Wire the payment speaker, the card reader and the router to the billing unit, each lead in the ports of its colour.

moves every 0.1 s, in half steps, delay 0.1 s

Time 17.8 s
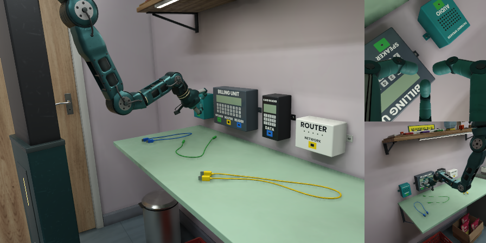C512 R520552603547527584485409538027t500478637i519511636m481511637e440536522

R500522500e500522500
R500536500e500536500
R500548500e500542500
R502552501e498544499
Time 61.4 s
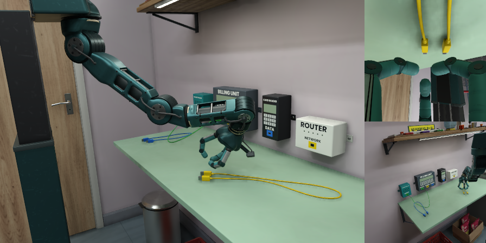C512 R520589488435574515445467424023t500480637i517510637m483510637e484539483

R496540502
R497532501
R500524500
R500516500
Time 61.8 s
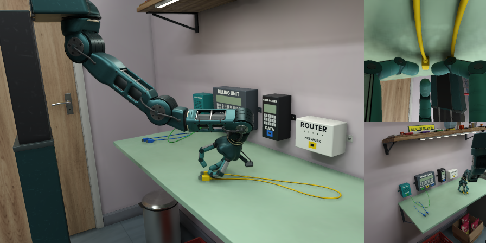C512 R519598489434574515445467424023t500480637i517510637m483510637e484539484

R499510502
Ri502501501
R497506501500500500500
hold
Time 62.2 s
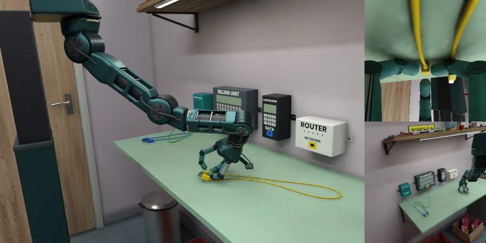C512 R519599489435574514445466424022t500480637i516509636m483510637e484539484

Ri503502502
hold
Rt500504500i499500502m503498500
Rt500505500i497498501m505497500
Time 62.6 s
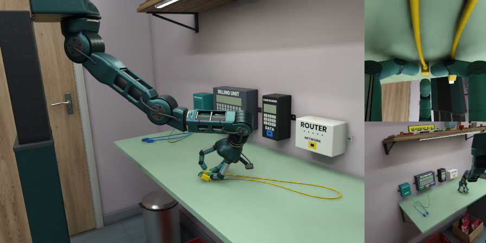C512 R519599489435575514445466424022t500480637i516509636m483510637e484539484

Rt500505500
Rt500504500i496498500m505497500
Rt500502500i498499500m505497500
Rt500499500i501500500m505497500
